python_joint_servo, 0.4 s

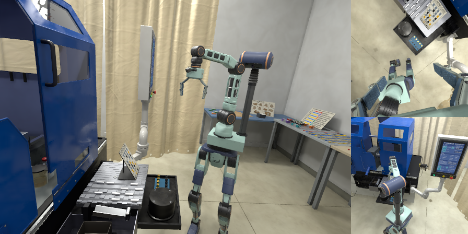R joints 40 -8 1 92 0 96 -39, 286 -208 1353, 0 0 -100, 0 -100 0, 138. Torso joints 428. Base. Camera 1368 126 1514, -89 -36 -26, -40 91 9
arm.servo_j([0.702, -0.137, 0.018, 1.610, 0.004, 1.668, -0.684])
arm.gripper.move(0.138)
torso.move(0.428)
base.move(0.000, 0.000, 0.000)

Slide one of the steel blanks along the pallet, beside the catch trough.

arm.servo_j([0.702, -0.136, 0.018, 1.610, 0.003, 1.668, -0.684])
base.move(0.044, 0.045, -0.163)
